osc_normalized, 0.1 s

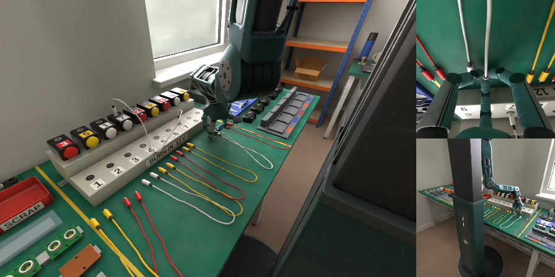R 316 -216 24, 19 -2 -98, 58 81 10, 12, tips 0 -13 153, 12 7 152, -13 8 151. Base. Camera -43 304 442, 48 -66 -58, -80 -60 2

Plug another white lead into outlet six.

[0.000, 0.000, 0.007, 0.016, 0.095, 0.009, 1.00, 0.000, 0.000, 0.000, 0.000, 0.000, 0.000, 0.000, 0.000, 0.000, 0.000, 0.000, 0.000]
